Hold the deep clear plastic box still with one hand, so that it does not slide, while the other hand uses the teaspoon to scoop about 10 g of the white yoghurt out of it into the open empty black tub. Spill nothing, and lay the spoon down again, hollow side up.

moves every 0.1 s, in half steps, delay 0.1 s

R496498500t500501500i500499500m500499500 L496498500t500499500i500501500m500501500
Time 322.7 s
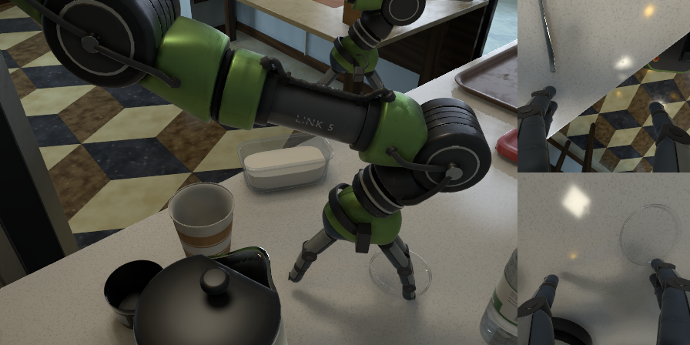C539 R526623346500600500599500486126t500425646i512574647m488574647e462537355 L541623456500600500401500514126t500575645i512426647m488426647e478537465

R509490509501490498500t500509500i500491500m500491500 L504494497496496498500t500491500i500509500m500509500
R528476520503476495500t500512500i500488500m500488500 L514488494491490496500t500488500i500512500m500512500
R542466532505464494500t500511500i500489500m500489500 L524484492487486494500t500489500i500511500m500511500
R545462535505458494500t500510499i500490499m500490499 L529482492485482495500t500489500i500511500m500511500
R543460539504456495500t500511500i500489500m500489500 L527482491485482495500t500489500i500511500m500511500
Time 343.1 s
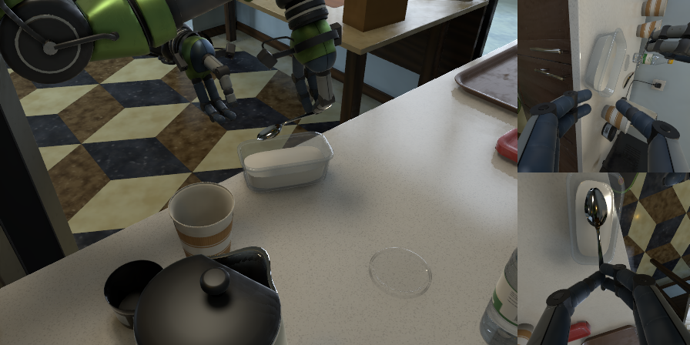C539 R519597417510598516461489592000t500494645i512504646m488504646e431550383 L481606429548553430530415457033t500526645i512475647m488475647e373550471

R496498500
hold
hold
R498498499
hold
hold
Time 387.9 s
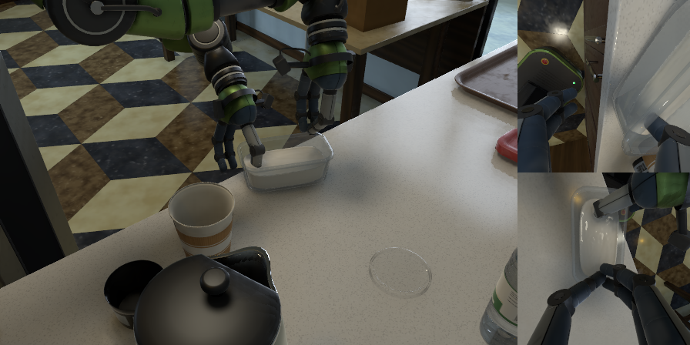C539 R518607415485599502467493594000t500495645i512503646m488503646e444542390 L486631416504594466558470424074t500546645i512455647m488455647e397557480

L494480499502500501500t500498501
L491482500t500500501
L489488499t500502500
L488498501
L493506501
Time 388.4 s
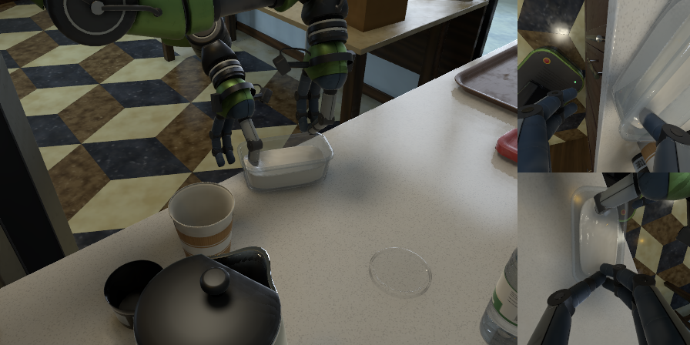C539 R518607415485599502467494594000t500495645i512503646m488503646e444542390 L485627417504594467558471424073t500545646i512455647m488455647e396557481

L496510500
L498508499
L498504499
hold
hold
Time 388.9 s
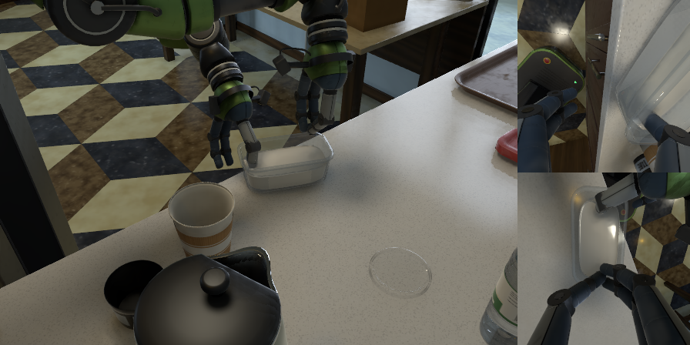C539 R518607415485599502467494594000t500495645i512503646m488503646e444542390 L484629417504594467558471424075t500547646i512455647m488455647e395557481

hold
hold
hold
hold
hold
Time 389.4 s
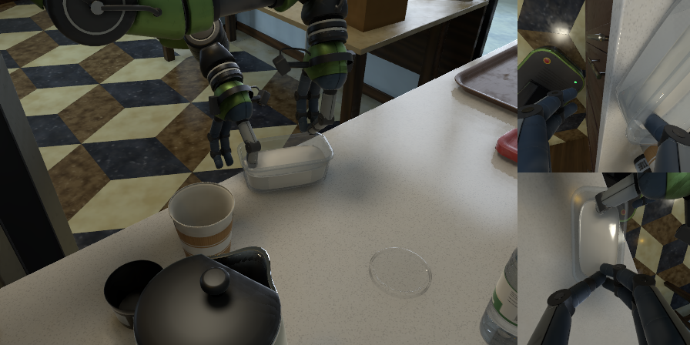C539 R518607415485599502467494594000t500495645i512503646m488503646e444542390 L484629417504594467558471424075t500547646i512455647m488455647e395557481

hold
L498502499
hold
L498504499
hold
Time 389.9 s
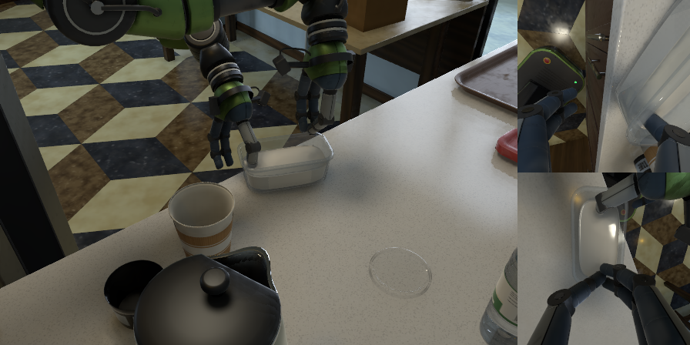C539 R518607415485599502467494594000t500495645i512503646m488503646e444542390 L484629417504594467558471424075t500547646i512455647m488455647e396557481

L496502498
L496502498
hold
L498502499
hold
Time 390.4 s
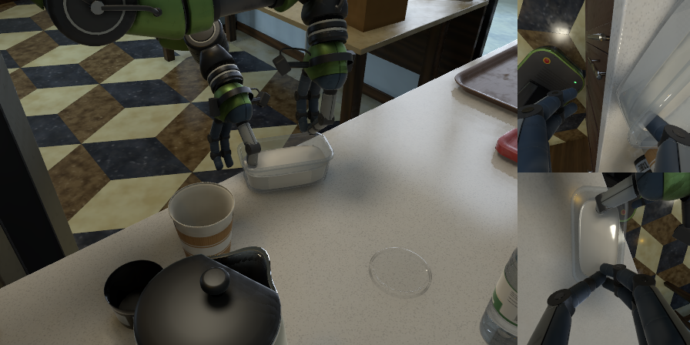C539 R518607415485599502467494594000t500495645i512503646m488503646e444542390 L484630417504594467558471424075t500547645i512455647m488455647e396557481

hold
hold
L498502499t500499500
hold
hold
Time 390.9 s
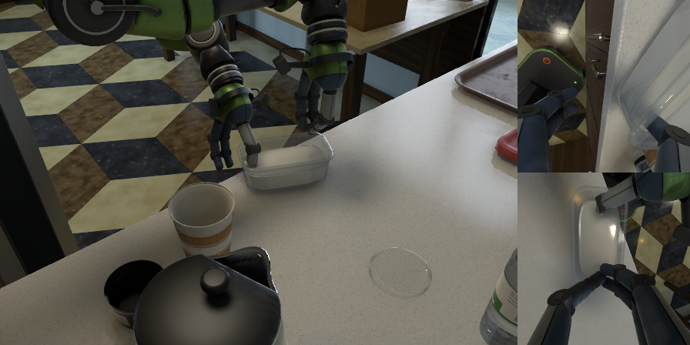C539 R518607415485599502467494594000t500495645i512503646m488503646e444542390 L484630417504594467558471424075t500547645i512455647m488455647e396557481

hold
hold
Lt500498500
hold
hold
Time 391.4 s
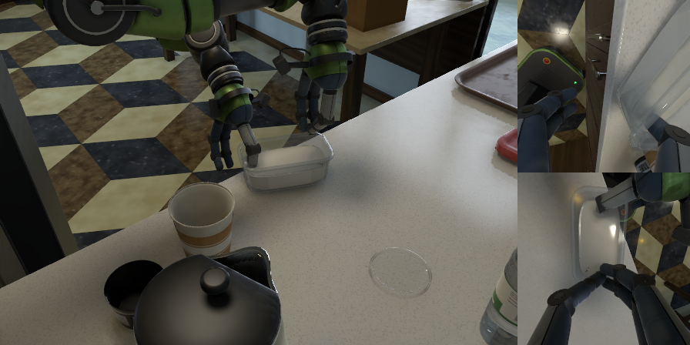C539 R518607415485599502467494594000t500495645i512503646m488503646e444542390 L484630417504594467558471424075t500547645i512455647m488455647e396557481

hold
hold
hold
hold
hold
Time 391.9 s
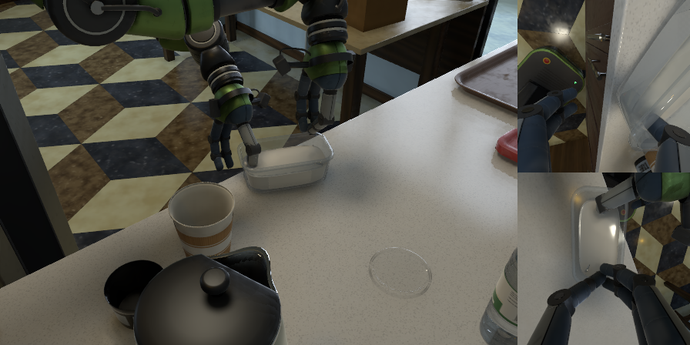C539 R518607415485599502467494594000t500495645i512503646m488503646e444542390 L484630417504594467558471424075t500547645i512455647m488455647e396557481

hold
hold
hold
hold
hold
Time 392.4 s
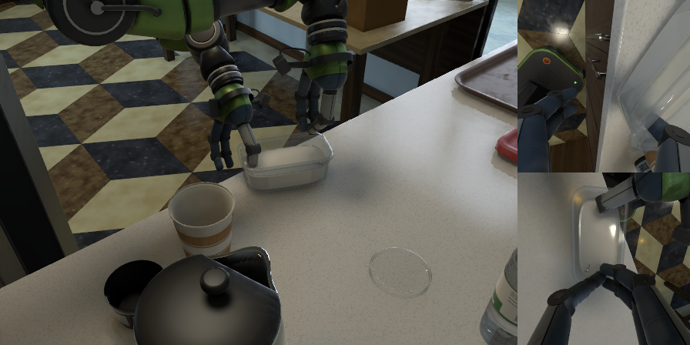C539 R518607415485599502467494594000t500495645i512503646m488503646e444542390 L484630417504594467558471424075t500547645i512455647m488455647e396557481

hold
hold
hold
hold
hold
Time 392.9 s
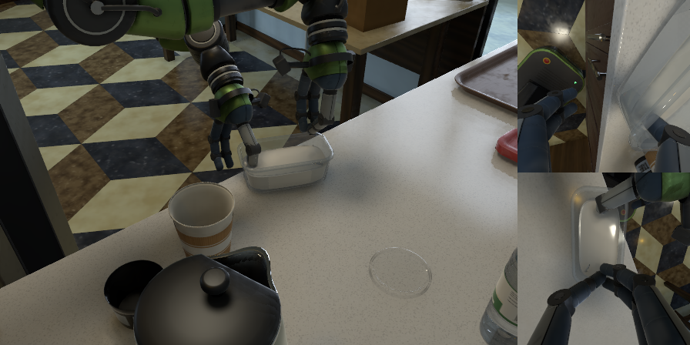C539 R518607415485599502467494594000t500495645i512503646m488503646e444542390 L484630417504594467558471424075t500547645i512455647m488455647e396557481

hold
hold
hold
hold
hold
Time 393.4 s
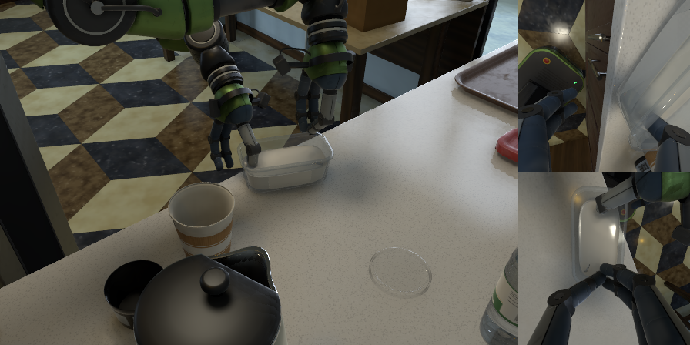C539 R518607415485599502467494594000t500495645i512503646m488503646e444542390 L484630417504594467558471424075t500547645i512455647m488455647e396557481

hold
hold
hold
hold
hold
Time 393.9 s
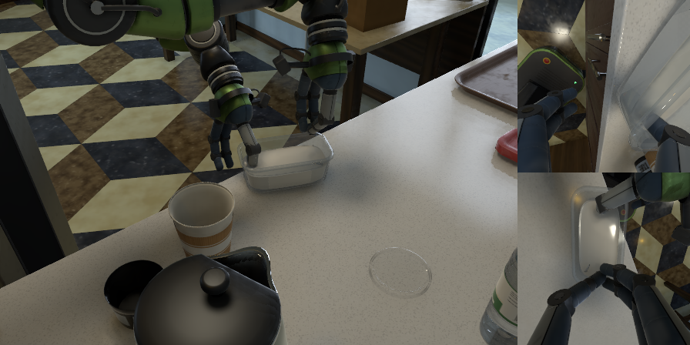C539 R518607415485599502467494594000t500495645i512503646m488503646e444542390 L484630417504594467558471424075t500547645i512455647m488455647e396557481

Lt500499501
hold
hold
hold
hold
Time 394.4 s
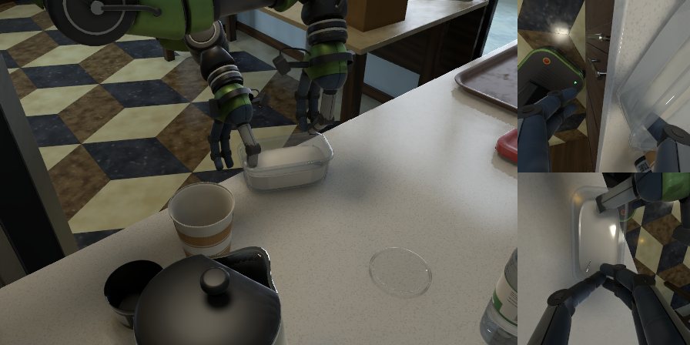C539 R518607415485599502467494594000t500495645i512503646m488503646e444542390 L484630417504594467558471424075t500547646i512455647m488455647e396557481

Lt500498500
hold
Lt500498499
hold
hold
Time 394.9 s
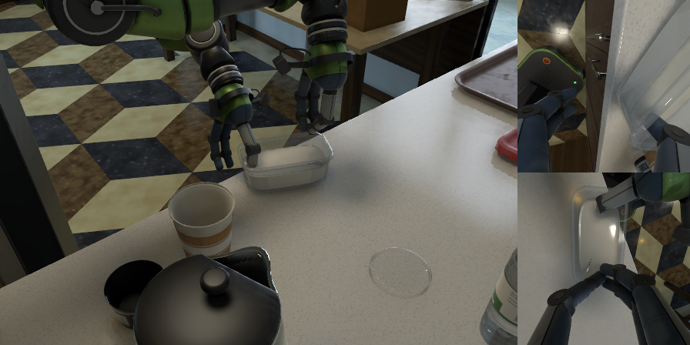C539 R518607415485599502467494594000t500495645i512503646m488503646e444542390 L484630417504594467558471424075t500546646i512455647m488455647e396557481

hold
Lt500499500
hold
hold
hold
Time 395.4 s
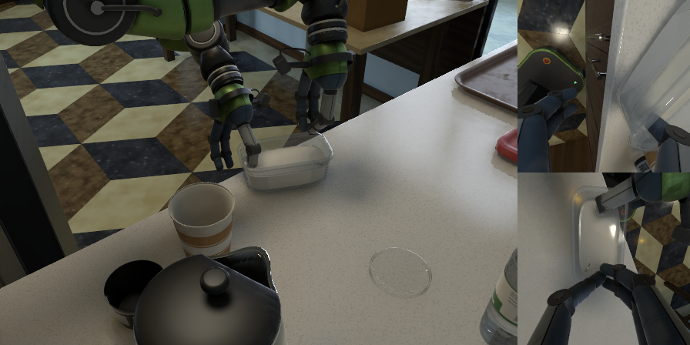C539 R518607415485599502467494594000t500495645i512503646m488503646e444542390 L484630417504594467558471424075t500546645i512455647m488455647e396557481

hold
hold
hold
hold
Lt500499501
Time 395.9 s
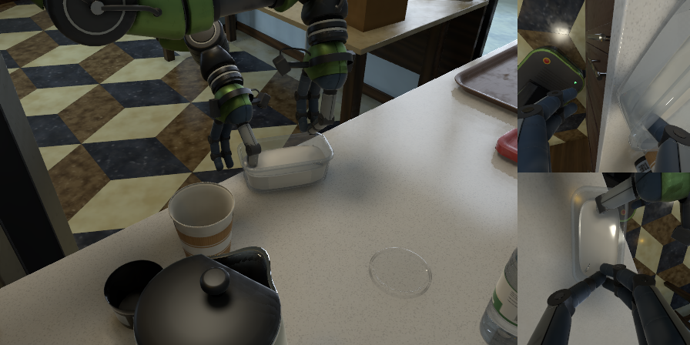C539 R518607415485599502467493594000t500495645i512503646m488503646e444542390 L484630417504594467558471424075t500547645i512455647m488455647e396557481

hold
hold
hold
hold
hold
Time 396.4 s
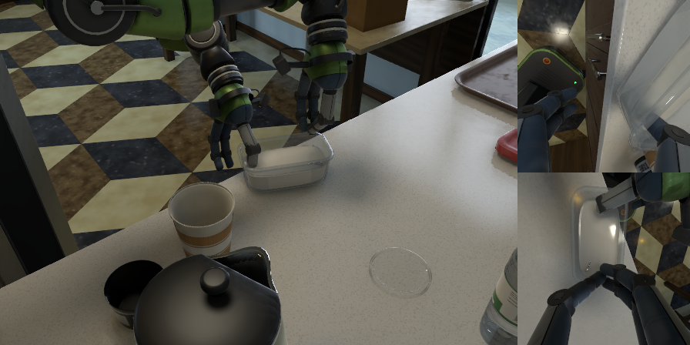C539 R518607415485599502467494594000t500495645i512503646m488503646e444542390 L484630417504594467558471424075t500547646i512455647m488455647e396557481

hold
Lt500499500
hold
Lt500499499
hold
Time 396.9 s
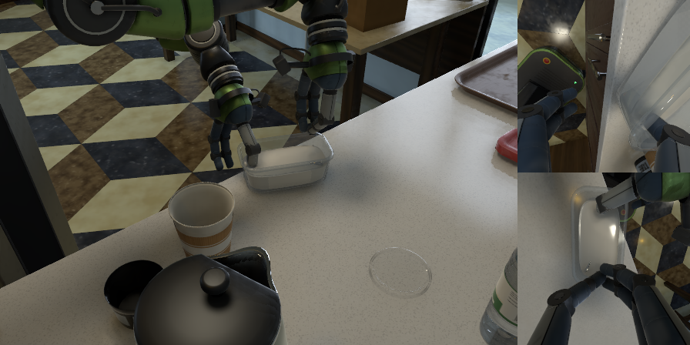C539 R518607415485599502467494594000t500495645i512503646m488503646e444542390 L484630417504594467558471424075t500547646i512455647m488455647e396557481

hold
Lt500498500
hold
hold
hold
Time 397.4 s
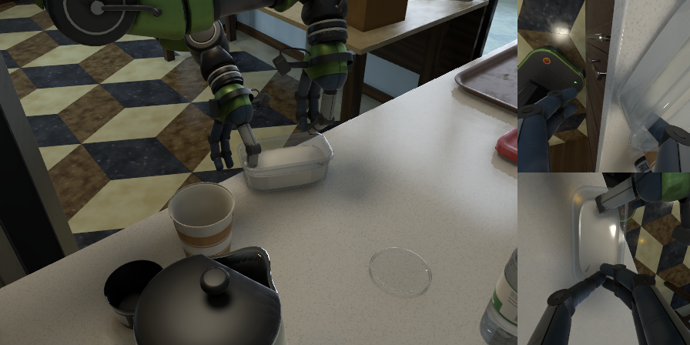C539 R518607415485599502467493594000t500495645i512503646m488503646e444542390 L484630417504594467558471424075t500547645i512455647m488455647e396557481

hold
hold
hold
hold
Lt500499501
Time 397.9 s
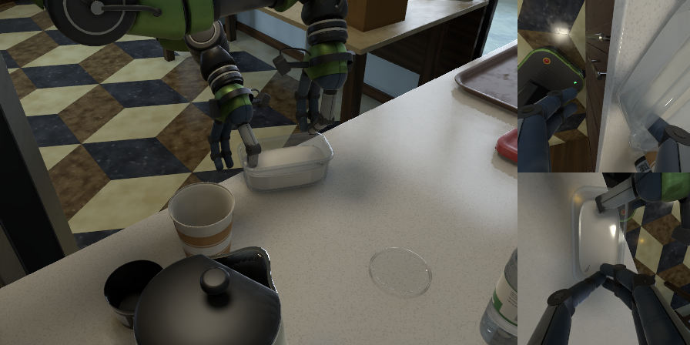C539 R518607415485599502467493594000t500495645i512503646m488503646e444542390 L484630417504594467558471424074t500546645i512455647m488455647e396557481

hold
hold
hold
hold
hold
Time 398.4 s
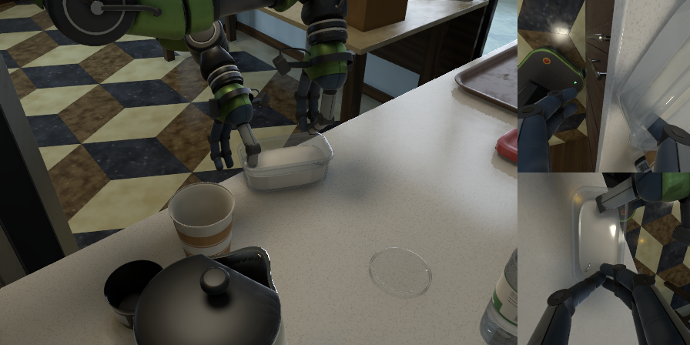C539 R518607415485599502467494594000t500495645i512503646m488503646e444542390 L484630417504594467558471424075t500547646i512455647m488455647e396557481

hold
hold
hold
Lt500499499
hold
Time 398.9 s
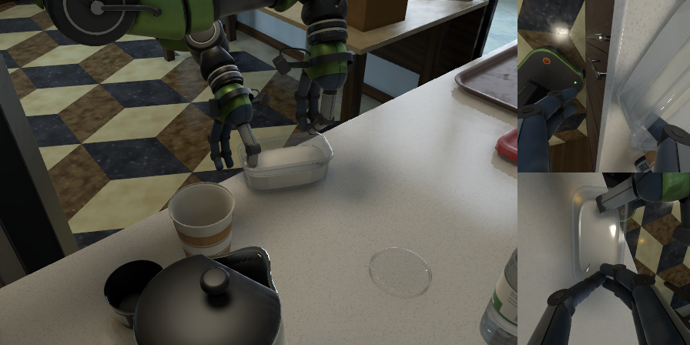C539 R518607415485599502467494594000t500495645i512503646m488503646e444542390 L484630417504594467558471424075t500547646i512455647m488455647e396557481

hold
hold
hold
hold
hold
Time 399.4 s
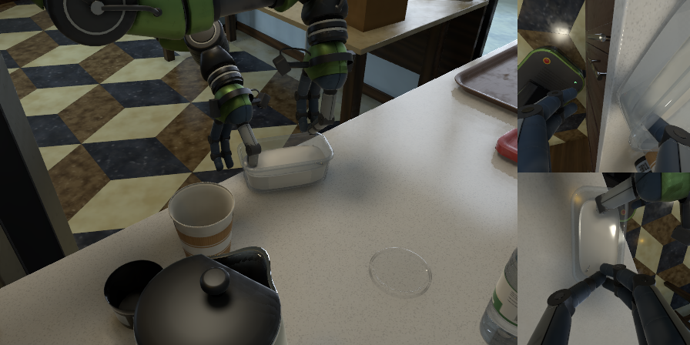C539 R518607415485599502467493594000t500495645i512503646m488503646e444542390 L484630417504594467558471424075t500547645i512455647m488455647e396557481

Lt500498501
hold
hold
hold
L496502498t500499500
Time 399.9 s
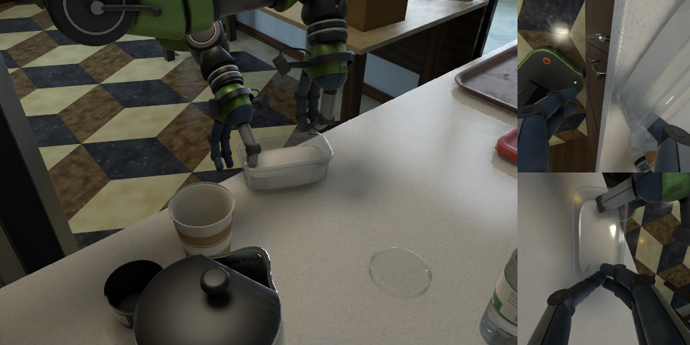C539 R518607415485599502467494594000t500495645i512503646m488503646e444542390 L484630417504594467558471424074t500546646i512455647m488455647e396557481

L496504498
hold
hold
L498504499501500503500
hold
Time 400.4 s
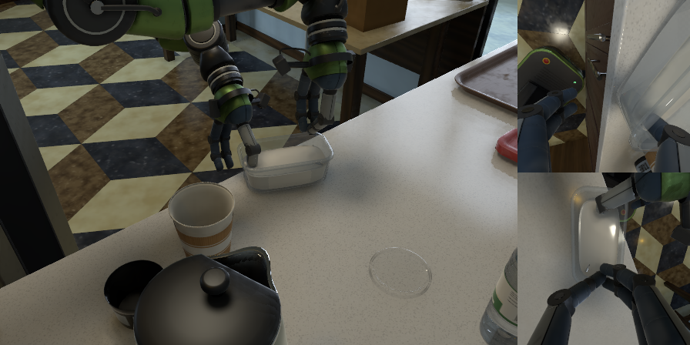C539 R518607415485599502467494594000t500495645i512503646m488503646e444542390 L484630417504594466558470424075t500547646i512455647m488455647e396557481

L498506499
hold
L496504498
hold
hold
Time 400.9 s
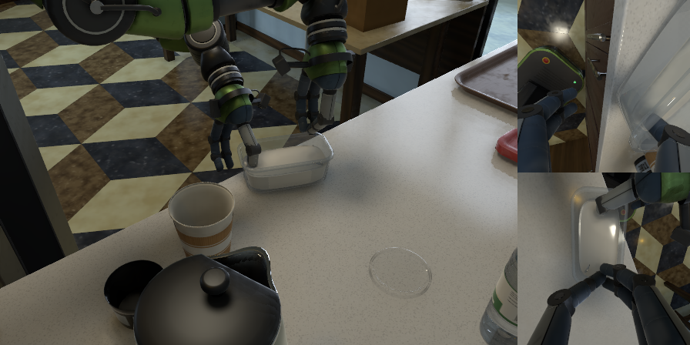C539 R518607415485599502467494594000t500495645i512503646m488503646e444542390 L484631417504594466558470424075t500547645i512455647m488455647e396557480

hold
L496506498
hold
hold
L498504499
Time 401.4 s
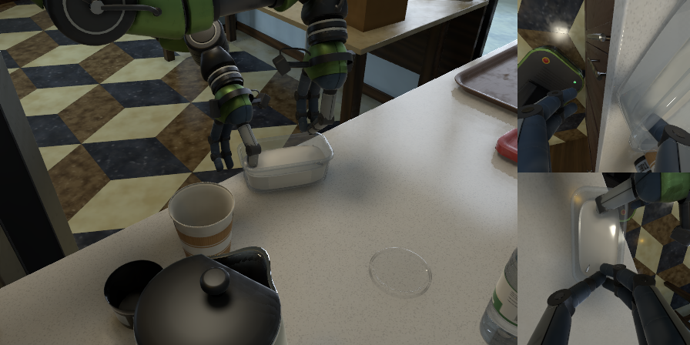C539 R518607415485599502467494594000t500495645i512503646m488503646e444542390 L484631417504594466558470424075t500547645i512455647m488455647e396557480

hold
hold
L496506498t500498500
hold
hold
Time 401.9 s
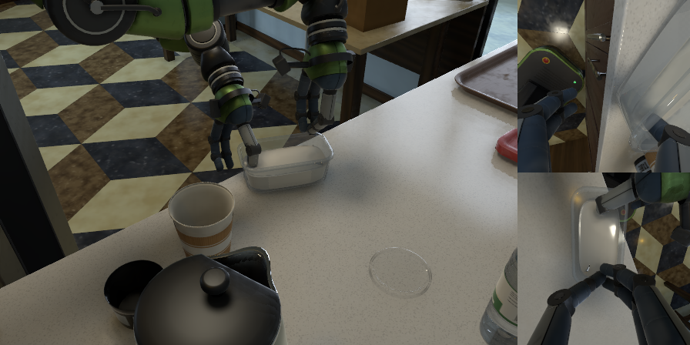C539 R518607415485599502467494594000t500495645i512503646m488503646e444542390 L484631417504594466558470424075t500547645i512455647m488455647e396557480

hold
hold
hold
hold
Lt500498501
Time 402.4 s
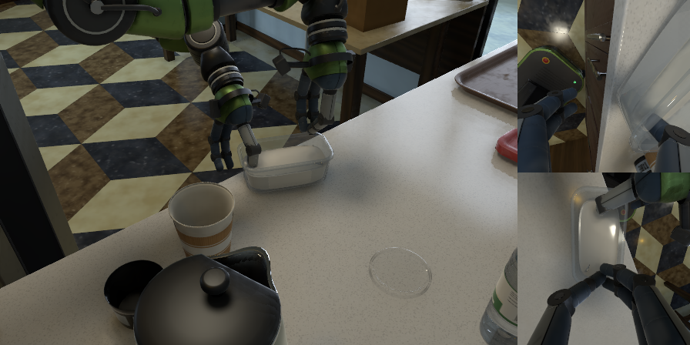C539 R518607415485599502467494594000t500495645i512503646m488503646e444542390 L484631417504594466558470424075t500547645i512455647m488455647e396557480

hold
hold
hold
hold
hold
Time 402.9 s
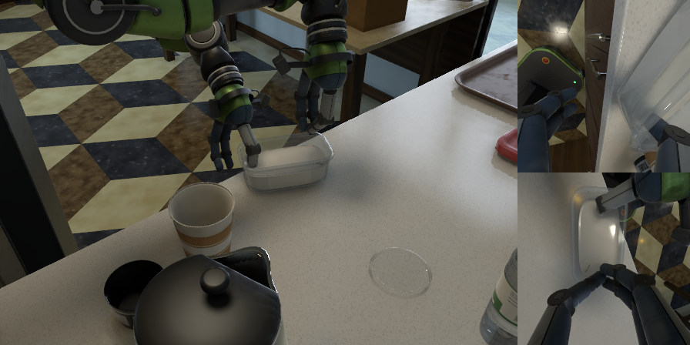C539 R518607416485599502467494594000t500495645i512503646m488503646e444542390 L484631417504594466558470424075t500547646i512455647m488455647e396557480

Lt500497500
hold
hold
hold
hold
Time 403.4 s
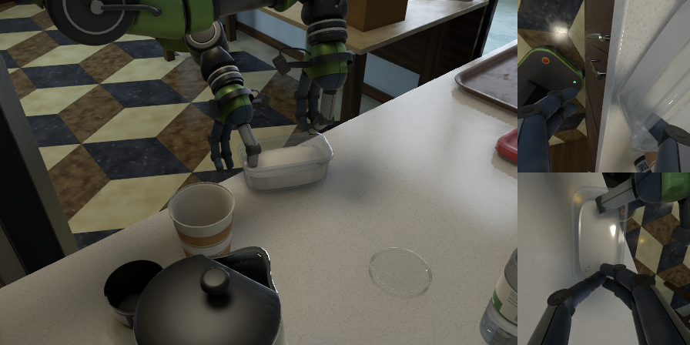C539 R518607415485599502467494594000t500495645i512503646m488503646e444542390 L484631417504594466558470424075t500547645i512455647m488455647e396557480

hold
hold
hold
hold
L498492499502500501500
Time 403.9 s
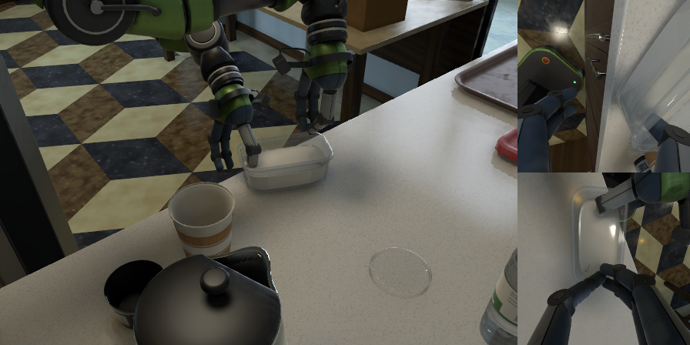C539 R518607415485599502467494594000t500495645i512503646m488503646e444542390 L484631417504594466558470424075t500547645i512455647m488455647e396557480

L497484501504500502500
L499478502
L496478503
L496486503t500501500
L494492504t500502500
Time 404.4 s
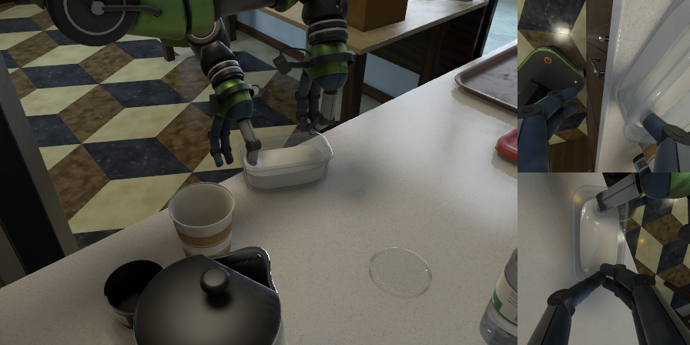C539 R518607415485599502467493594000t500495645i512503646m488503646e444542390 L484628417503594467558472424072t500544646i512455647m488455647e395557481

L494498504
L494502504
L496506500
L496510500
L498514499
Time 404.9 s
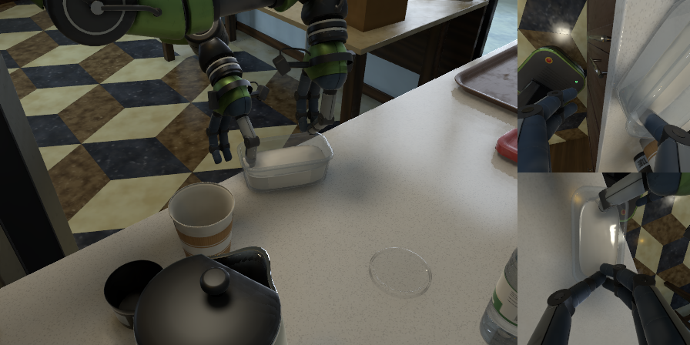C539 R518607415485599502467494594000t500495645i512503646m488503646e444542390 L484627418503594467558472424075t500547646i512455647m488455647e394557481

L498514499
L498510499
hold
hold
hold
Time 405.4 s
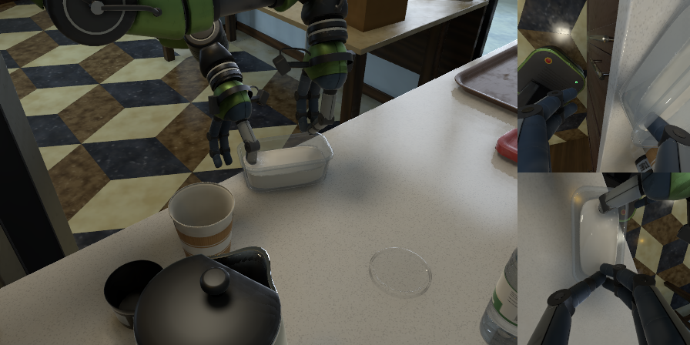C539 R518607415485599502467494594000t500495645i512503646m488503646e444542390 L484630418503594467558471424076t500548646i512455647m488455647e395557481

hold
Lt500498500
hold
hold
L496502498
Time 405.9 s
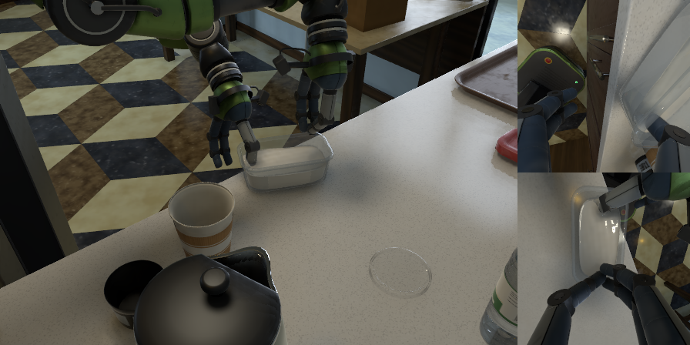C539 R518607415485599502467494594000t500495645i512503646m488503646e444542390 L484630418503594467558471424075t500547645i512455647m488455647e395557481

Lt500498500
L496502498
hold
Lt500498500
L496502498
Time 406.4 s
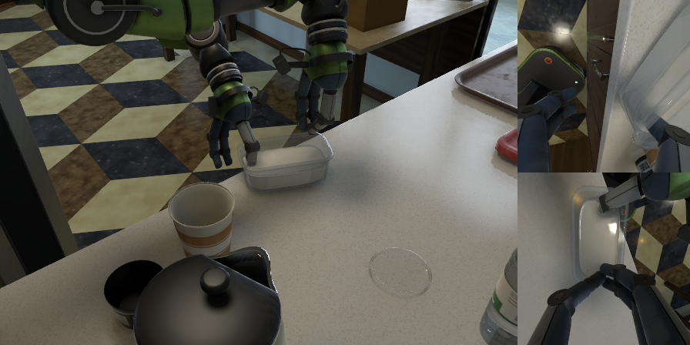C539 R518607415485599502467494594000t500495645i512503646m488503646e444542390 L484630418503594467558471424075t500547645i512455647m488455647e395557481

Lt500497500
L496504498
hold
hold
hold
